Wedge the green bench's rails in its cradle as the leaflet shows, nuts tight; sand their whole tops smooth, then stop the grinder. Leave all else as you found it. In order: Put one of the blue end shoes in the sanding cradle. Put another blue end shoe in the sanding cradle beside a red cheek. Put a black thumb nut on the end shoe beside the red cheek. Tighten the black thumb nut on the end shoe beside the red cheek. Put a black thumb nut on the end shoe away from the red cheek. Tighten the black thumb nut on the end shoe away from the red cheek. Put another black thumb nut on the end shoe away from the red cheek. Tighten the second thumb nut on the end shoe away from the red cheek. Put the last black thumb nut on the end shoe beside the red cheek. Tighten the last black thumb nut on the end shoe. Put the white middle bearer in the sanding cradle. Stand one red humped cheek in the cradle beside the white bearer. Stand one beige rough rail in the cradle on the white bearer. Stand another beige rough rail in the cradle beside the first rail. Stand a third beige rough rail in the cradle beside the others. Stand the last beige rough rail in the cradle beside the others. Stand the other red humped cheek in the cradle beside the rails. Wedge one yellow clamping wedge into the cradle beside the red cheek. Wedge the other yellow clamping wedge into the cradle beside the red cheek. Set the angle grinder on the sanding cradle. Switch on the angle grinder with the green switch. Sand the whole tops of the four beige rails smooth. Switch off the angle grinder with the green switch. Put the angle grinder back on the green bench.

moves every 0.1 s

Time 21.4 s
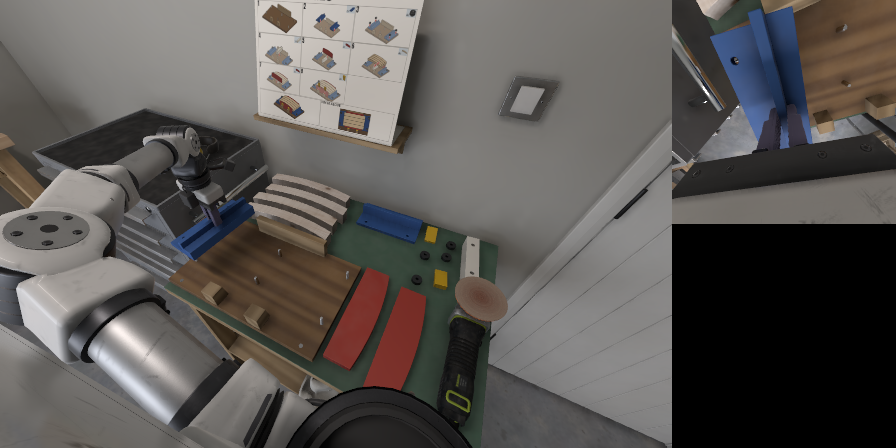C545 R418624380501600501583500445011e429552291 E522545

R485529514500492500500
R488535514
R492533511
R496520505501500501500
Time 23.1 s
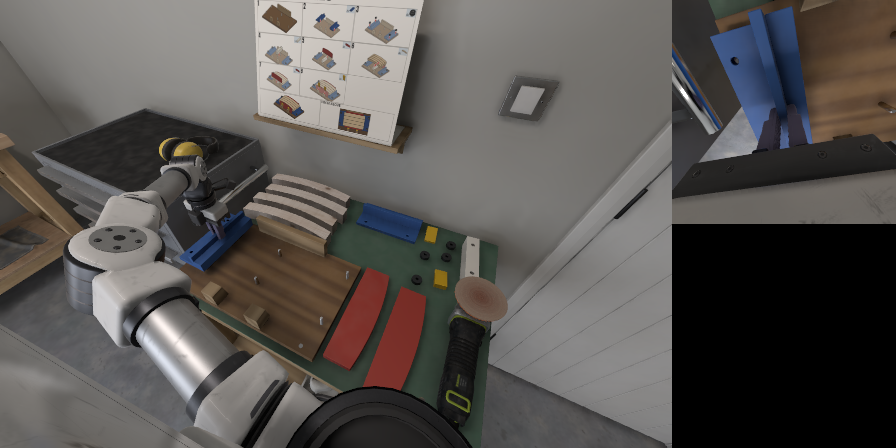C545 R412645387500600502589501454011e431566300 E522545

R500505500
R500504500
R500504500
R500504500
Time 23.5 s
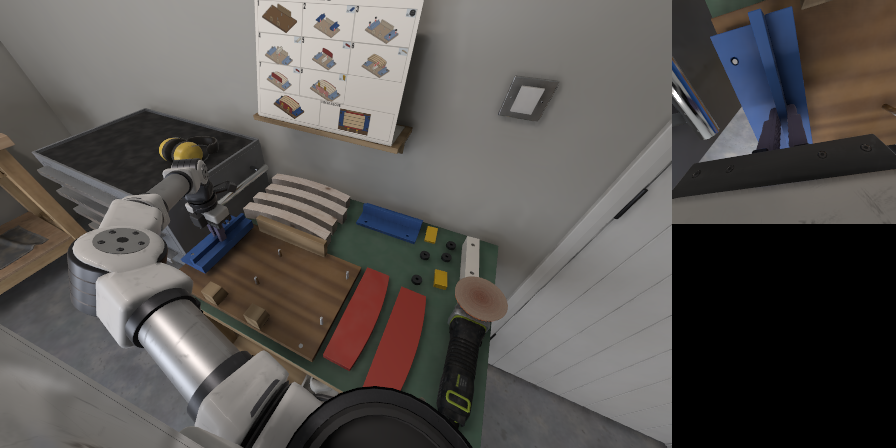C545 R412647387500600502589501454011e431567300 E522545

R500505500
R500505500
R500504500
R500504500
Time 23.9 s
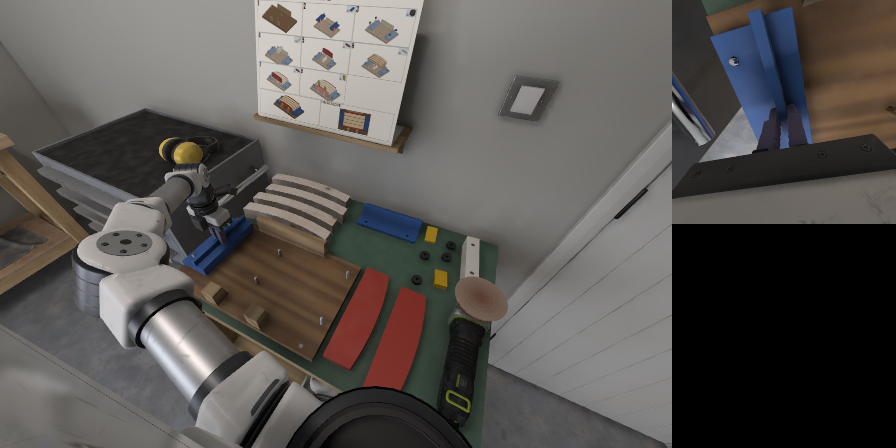C545 R412650387500600502589500454011e431568300 E522545

R500504500
R500505500
R500504500
hold
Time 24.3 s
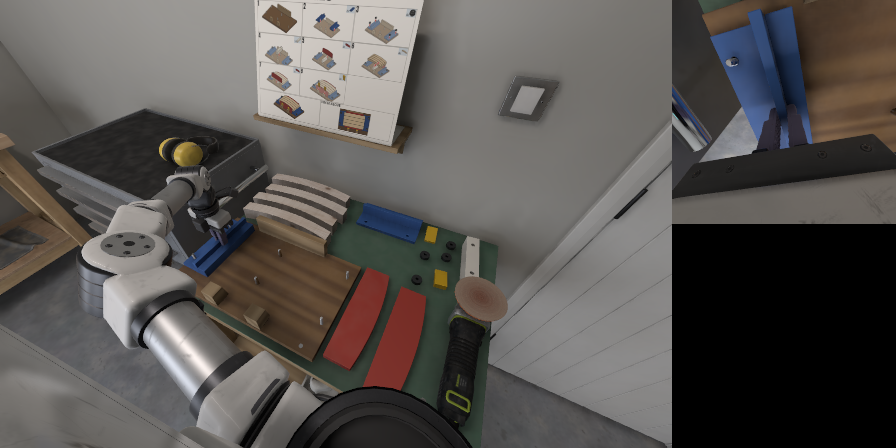C544 R412652387500600502589500454012e431570301 E522545

hold
R499502500
R498502501
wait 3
R498503501500500500525
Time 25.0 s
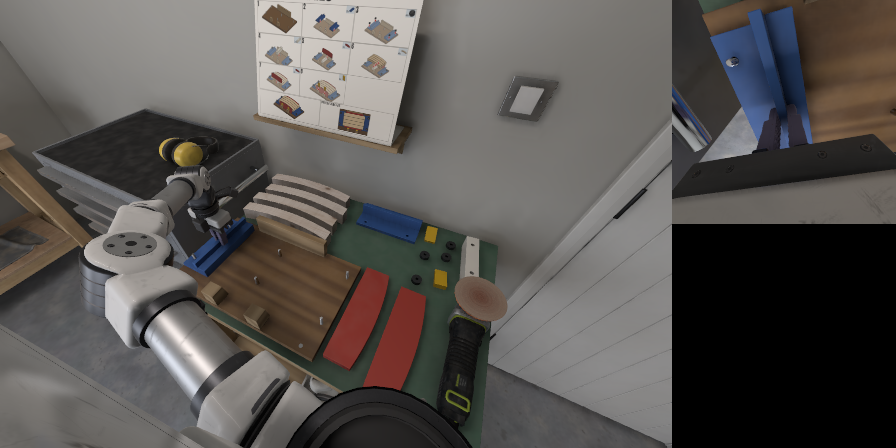C544 R412652387501600502589500454011e431570301 E522545

hold
hold
hold
hold
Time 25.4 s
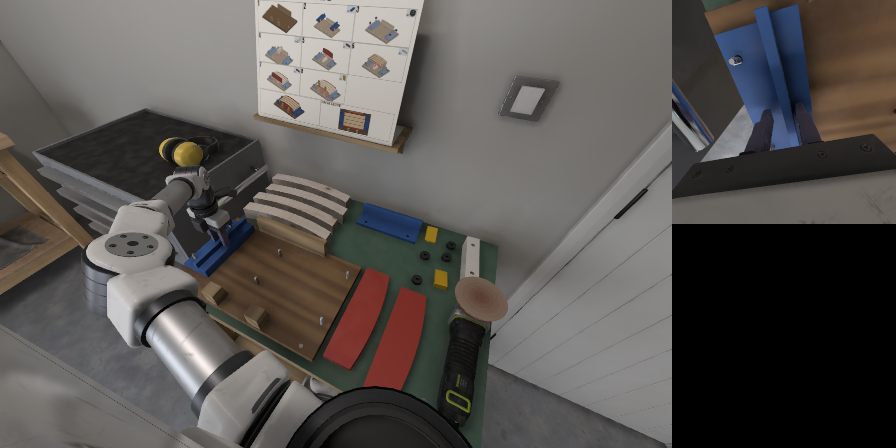C545 R411652387501600502589500454036e432570301 E522545

hold
R501499499500501500500
R502488499500504500500
R502476500500507500500
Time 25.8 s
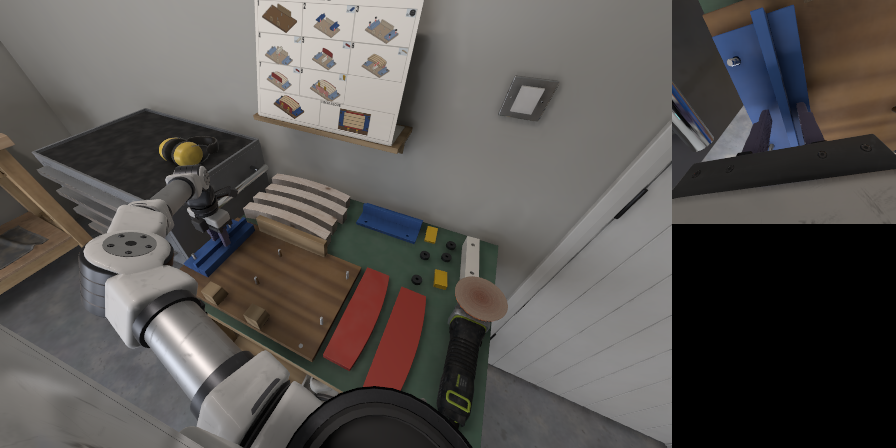C545 R411650387501600501588500452036e432569301 E522545

R505473501501511501500
R509478501501516501500
R513484502501519501500
R517489503502519501500
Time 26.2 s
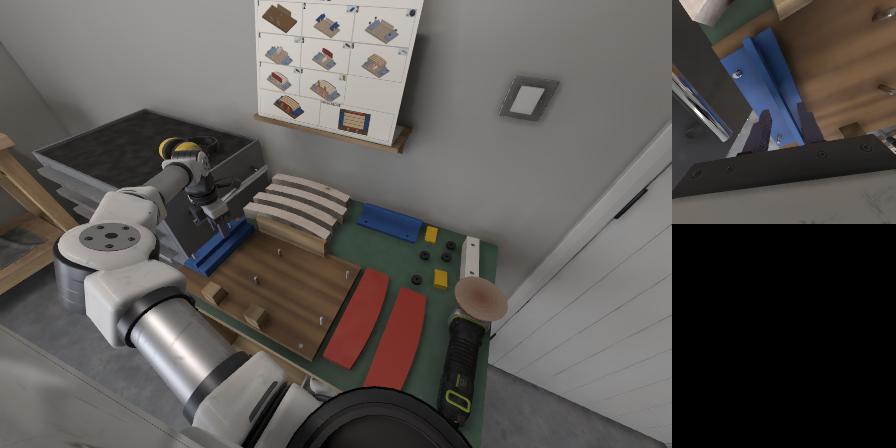C545 R415640388499600503575502434036e431563299 E522545

R519493503502518502500
R520496502501518502500
R522499503501519502500
R522500503501519502500
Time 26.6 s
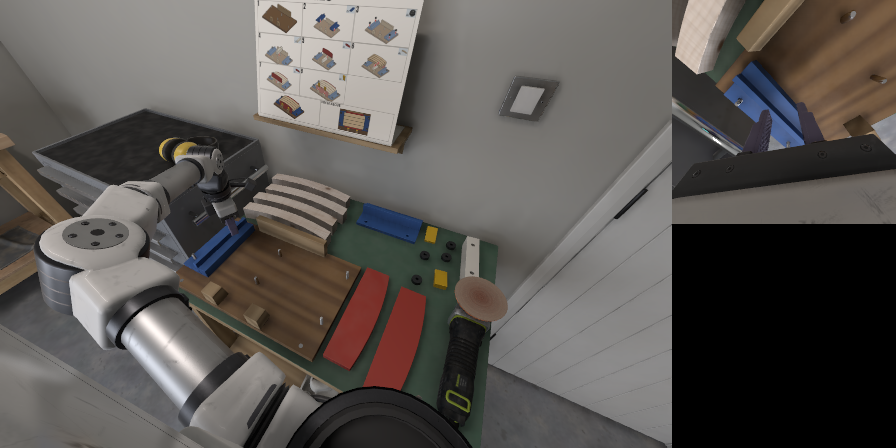C545 R424638389498600506553506416036e431559297 E522545

R522500502501518502500
R522499502501518502500
R521500503501518502500
R521500503501518502500
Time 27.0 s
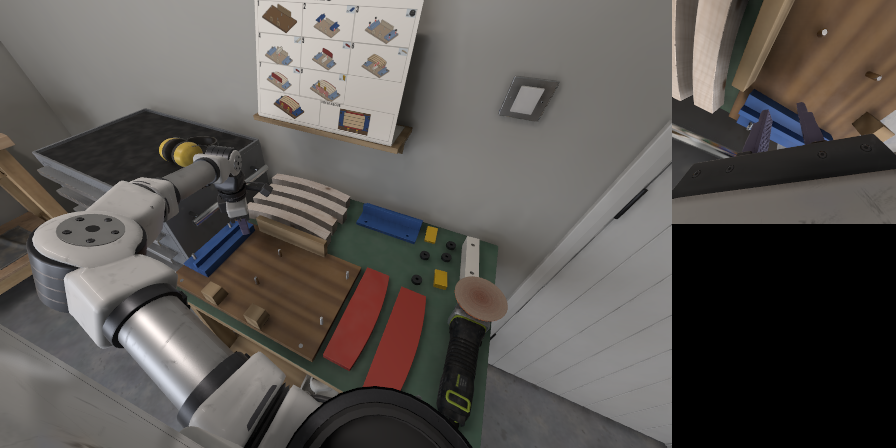C545 R433638390496600508528509404036e431558297 E522545

R522500503501519502500
R522500503501519503500
R522500503501518503500e501501502
R522500502500518503500
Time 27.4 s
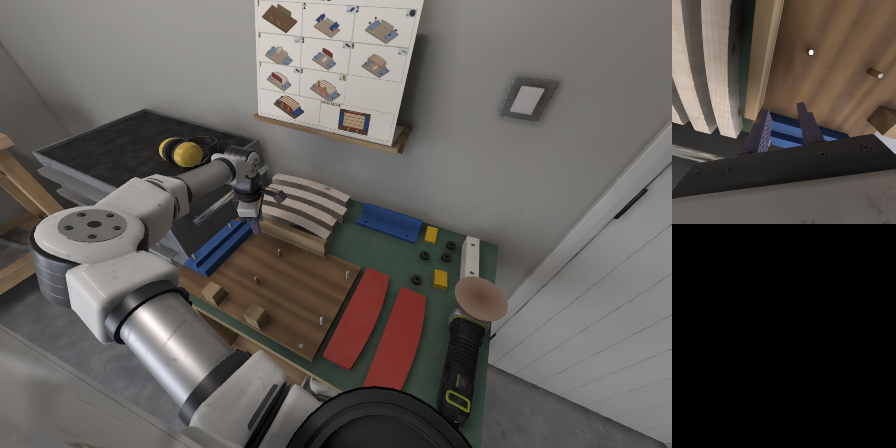C545 R443638391494599511500511401036e432557298 E522545

R521500502500518503500
R521500503500518503500
R521500503500518503500
R522500503500518503500
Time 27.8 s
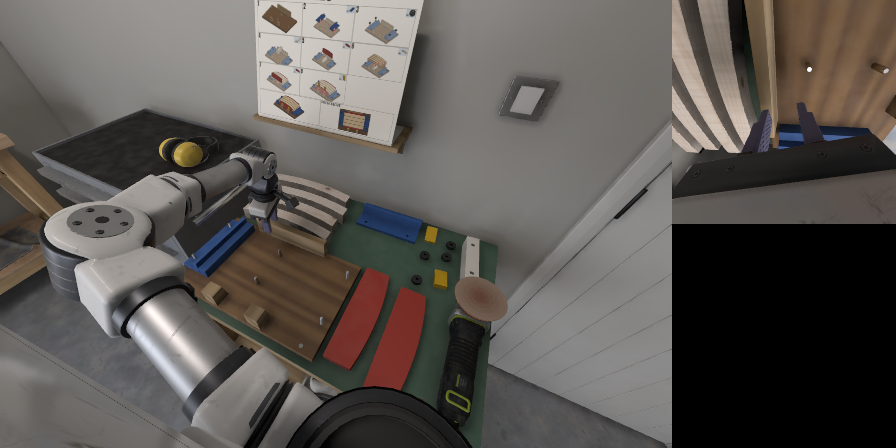C545 R452638392493599513472510404036e433557300 E522545

R522500502501519503500
R522500502501518503500
R521499503500518504500
R521500503500518504500
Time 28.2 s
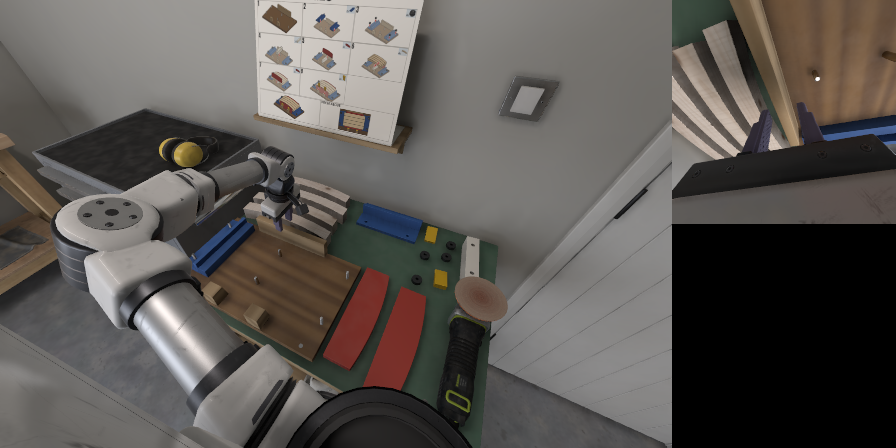C544 R462638393491598516446509416036e435556302 E522545

R522500502500518504500
R521500502500518504500
R522500503499518504500
R520500503499517504500
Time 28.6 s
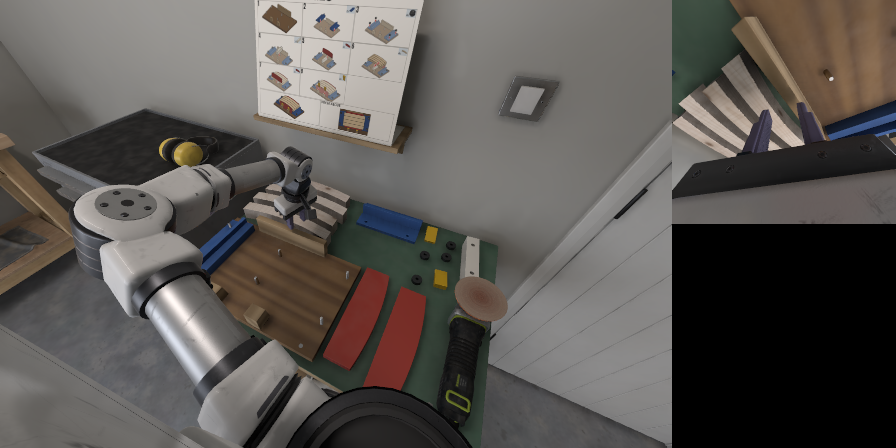C544 R471638394490598518425505434036e438555305 E522545

R512500501500511503500
R504500500
R500500500
hold
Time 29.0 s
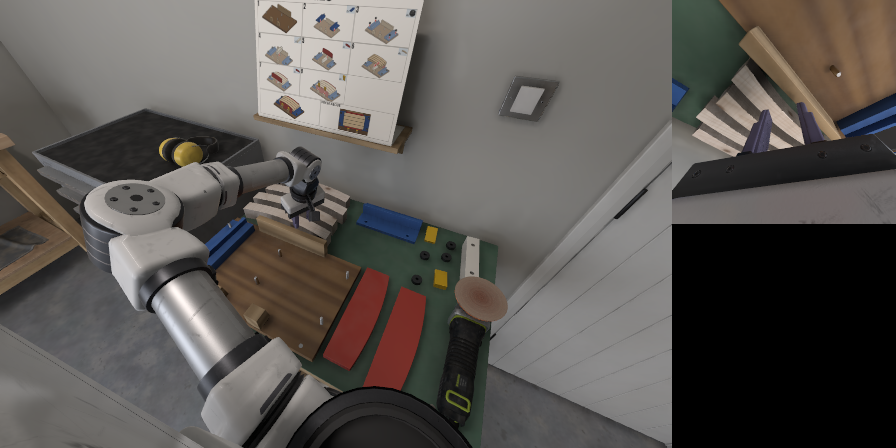C544 R474638394489598519419502441036e439554306 E522545

R502500500500501500500
R509500501500507501500
R517500502499514503500
R521500503499518505500
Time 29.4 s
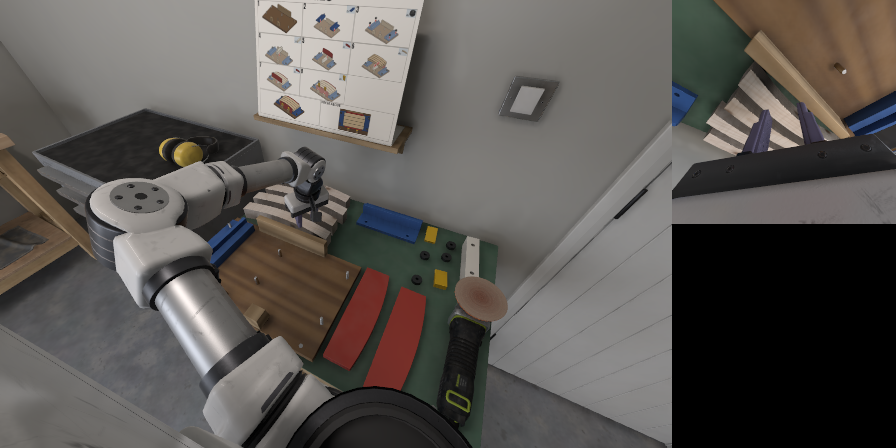C544 R478638394489597520413501450036e441554308 E522545

R522500503500518505500
R522500502500518505500
R522499502499518505500
R522499503499518505500
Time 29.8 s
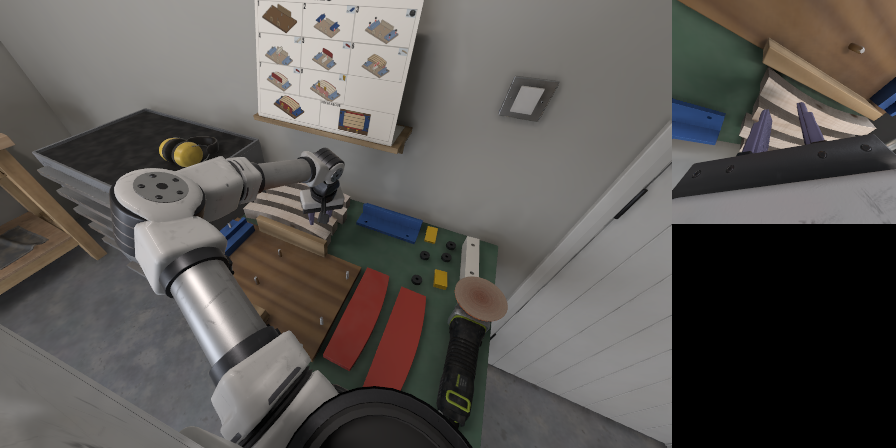C544 R486638395488597522404494473036e445554312 E522545

R522500503499518505500
R521500503499518506500
R521500503499518506500
R522500502499518505500
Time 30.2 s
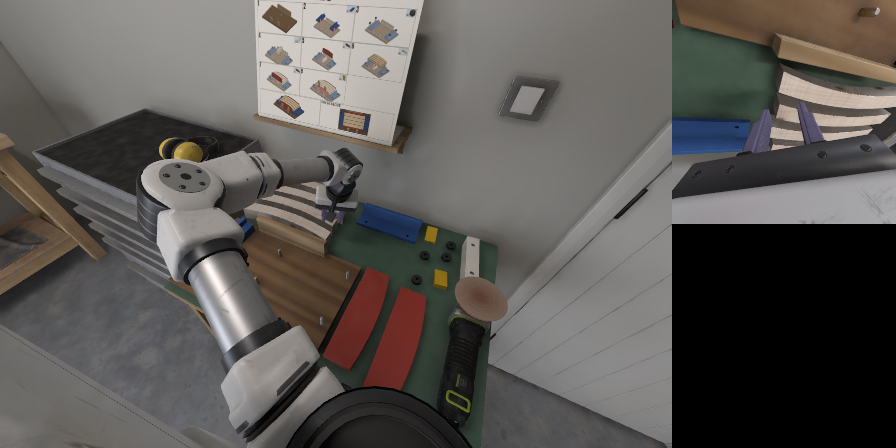C545 R497638397485596525401484503036e450553316 E522545

R522500502499517505500
R522500503499517506500
R521500503499518506500
R522500503499518506500
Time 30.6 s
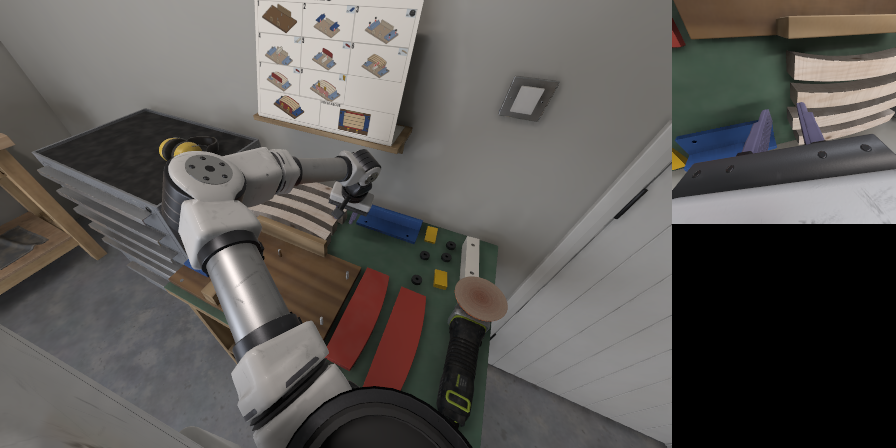C545 R506638397484595527407476529036e456553320 E522545

R522500502498517506500
R521500502498517506500
R521500503499517506500
R522499503499517506500
